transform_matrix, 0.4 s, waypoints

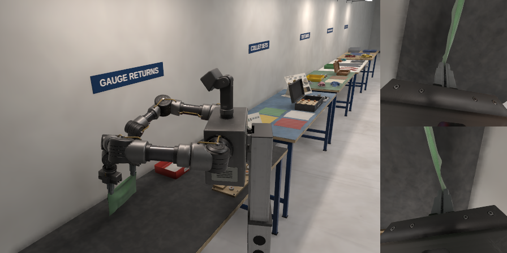R 599 -45 195, 13 -2 -99, 98 -17 13, 2. L 636 151 197, 14 -3 -99, -97 18 -14, 2. Base. Camera -74 1257 985, 22 -91 -34, -97 -22 -5
right matrix: 0.174 0.977 0.127 0.599 0.985 -0.172 -0.024 -0.045 -0.001 0.129 -0.992 0.195; gripper: 0.002
left matrix: -0.180 -0.974 0.137 0.636 -0.984 0.178 -0.026 0.151 0.001 -0.140 -0.990 0.197; gripper: 0.002
base: 0.000 0.000 0.000

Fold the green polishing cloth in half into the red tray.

right matrix: -0.027 0.973 0.229 0.633 1.000 0.025 0.010 -0.083 0.004 0.230 -0.973 0.208; gripper: 0.003
left matrix: 0.022 -0.972 0.235 0.630 -1.000 -0.023 -0.001 0.116 0.006 -0.235 -0.972 0.209; gripper: 0.003
base: 0.000 0.000 0.001
